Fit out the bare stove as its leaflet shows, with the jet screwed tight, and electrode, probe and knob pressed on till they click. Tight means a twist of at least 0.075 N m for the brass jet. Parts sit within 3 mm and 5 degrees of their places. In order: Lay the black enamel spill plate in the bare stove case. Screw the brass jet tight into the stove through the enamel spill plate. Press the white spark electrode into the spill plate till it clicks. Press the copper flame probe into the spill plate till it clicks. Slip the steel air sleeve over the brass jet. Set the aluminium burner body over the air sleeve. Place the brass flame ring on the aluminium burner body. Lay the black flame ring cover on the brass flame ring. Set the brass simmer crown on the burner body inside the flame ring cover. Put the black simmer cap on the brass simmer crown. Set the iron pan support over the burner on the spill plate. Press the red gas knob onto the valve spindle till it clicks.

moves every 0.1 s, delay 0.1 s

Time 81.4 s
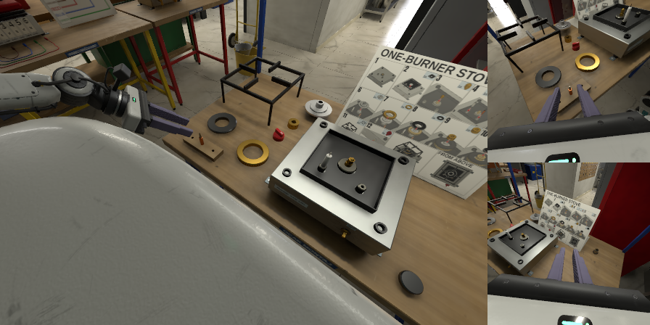C554 R625547256517556581598500480019e595537135 L457598358569568526537499407043e373524282

hold
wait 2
L505508501
L510516501
L512521501
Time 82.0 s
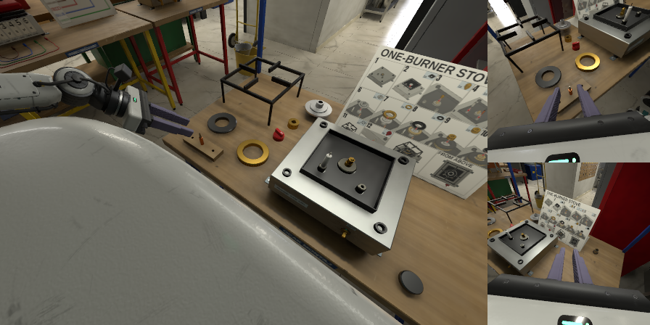C554 R625547256517556581598500480019e595537135 L458599358568568527537499407043e373524283

L512522502
L511523503
L510523504
L508519503
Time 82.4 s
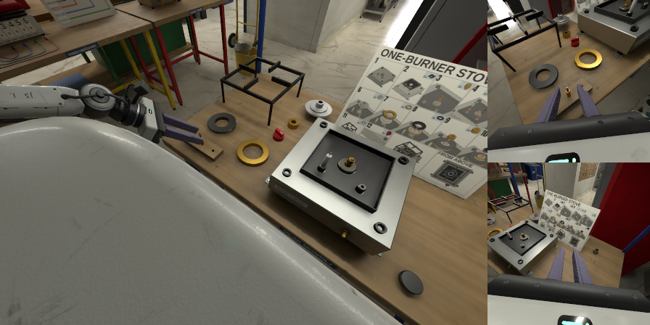C554 R625547256517556581598500480019e595537135 L464608359569568526536499407043e375526291

L506515503
L504509501
hold
hold
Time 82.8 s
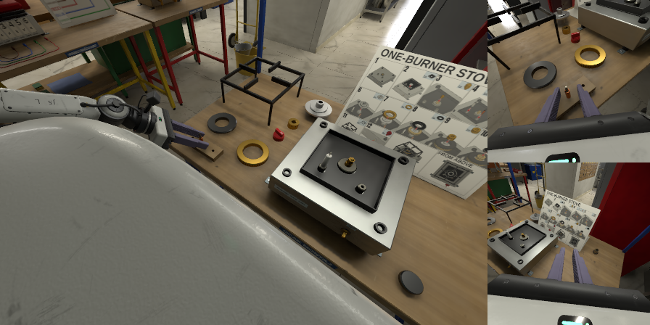C554 R625547256517556581598500480019e595537135 L467615360569568526537499407043e377528297

L499499500500500500460
L499500501500500500460
L500500501500500500460
hold
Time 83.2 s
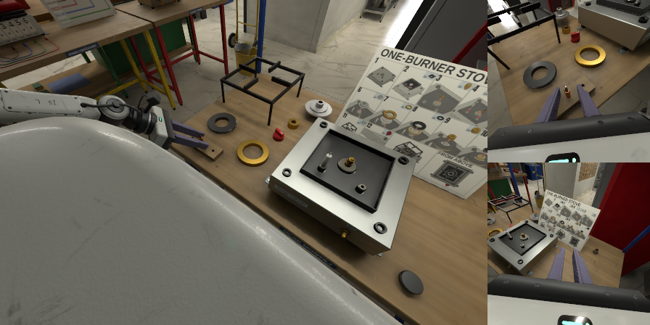C554 R625547256517556581598500480019e595537135 L466615360568568527537499407043e377528297

hold
L500500499500500500474
hold
hold
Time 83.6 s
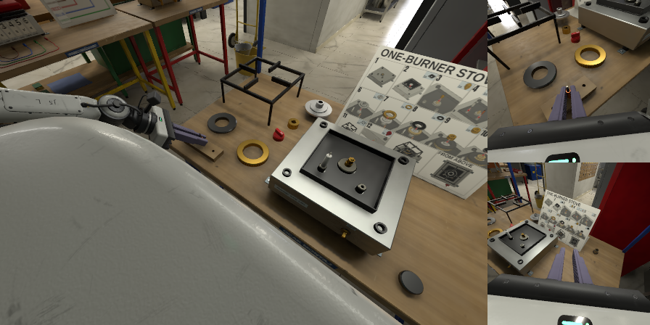C554 R625547256517556581598500480019e595537135 L467615360568568526537499407011e377528297

L500500500
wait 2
L500488500e498497494
L503475500e498494492
L513467501500501500500e499490496
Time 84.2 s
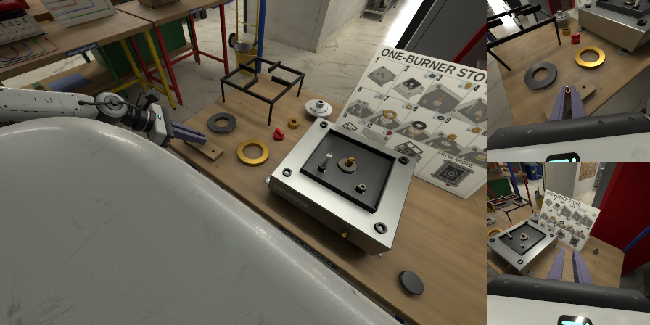C554 R625546256517556581598500480019e595537135 L467611360568568527537499407011e376527296

L524465501500502500500
L534465501500503500500
L540464502500503500500
L544465500500503499500
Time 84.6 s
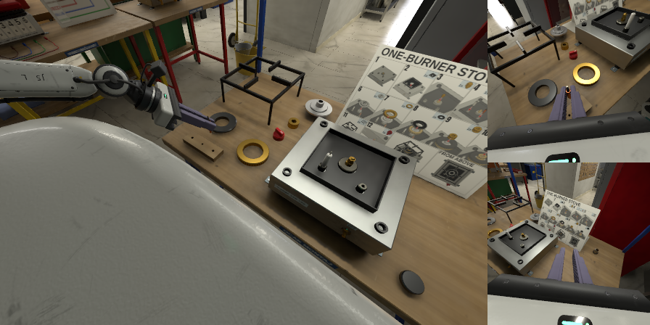C554 R625546256517556581598500480019e595537135 L478596361569568524534500406011e378523298

L545467498500503499500
L547472494500504499500
L549476491500504499500
L551481486500505499500
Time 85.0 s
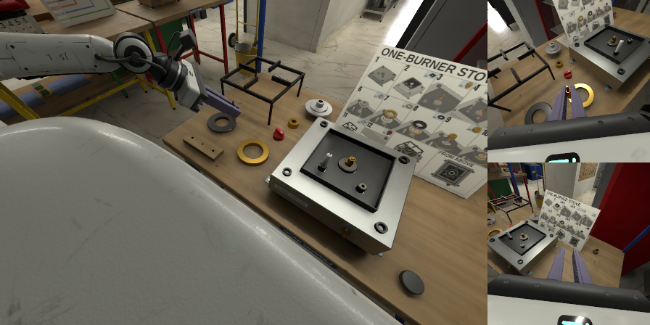C554 R625546256517556581598500480019e595537135 L498583359570568520528499404011e383525309

L552485483500505500500
L552490481500505500500
L551493479500505499500e539515535
L550496477500505499500
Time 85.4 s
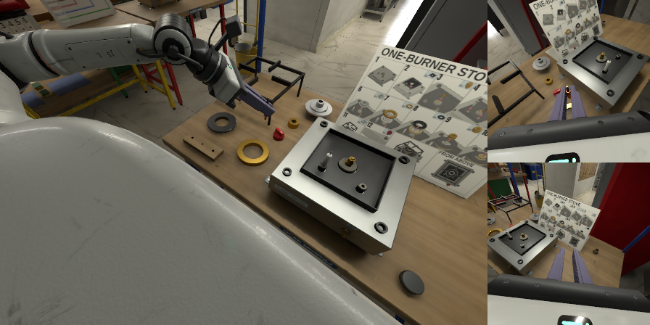C554 R625546256517556581598500480019e595537135 L520577351572568515521499402011e396534325

L550497476500506499500
L550499474500506499500
L549500473500505500500
L548501471500505500500
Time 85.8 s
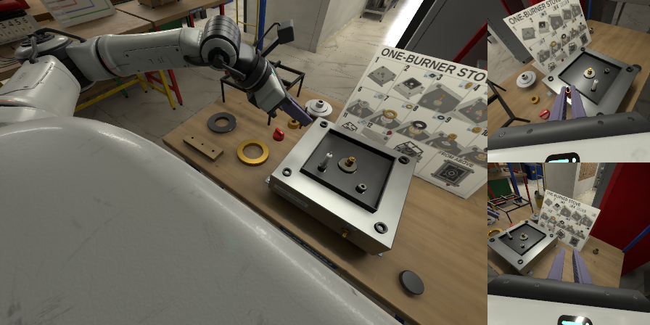C554 R625546256517556581598500480019e595537135 L542576340573568509513499401011e416540337

L547501470500506499500
L545502468500506499500e550507509
L541504465500506499500e549505505
L535507459500506499500e543506502
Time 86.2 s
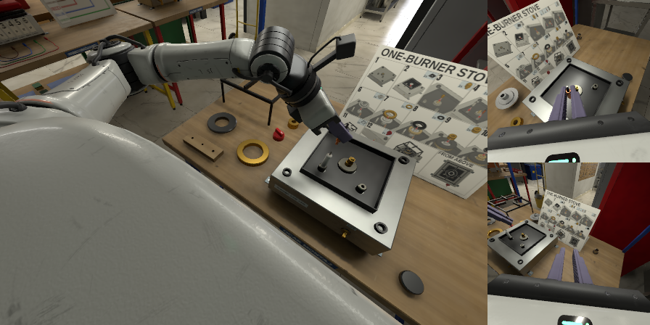C554 R625546256517556581598500480019e595537135 L562577326573568502504499400011e438545344

L528510455500505499500
L521511459500504500500
L514514466500504500500
L508517480
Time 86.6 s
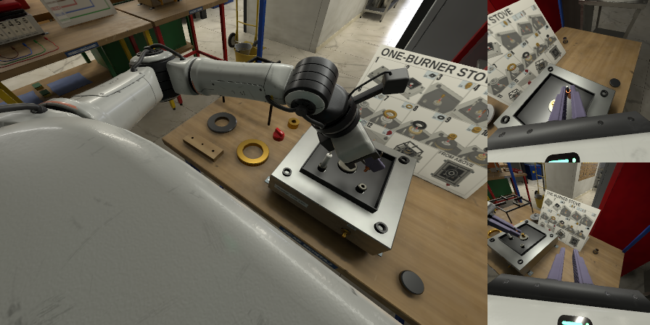C554 R625546256517556581598500480019e595537135 L573581308574568497497499400011e456548343

L503518492
L501511498
hold
L499501500
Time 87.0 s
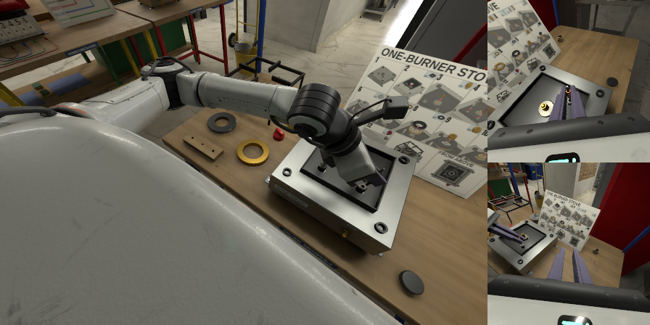C554 R625546256517556581598500480019e595537135 L575587304574567496496499400011e459553342

hold
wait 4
L499503501
L498505502501501501500
L498505502
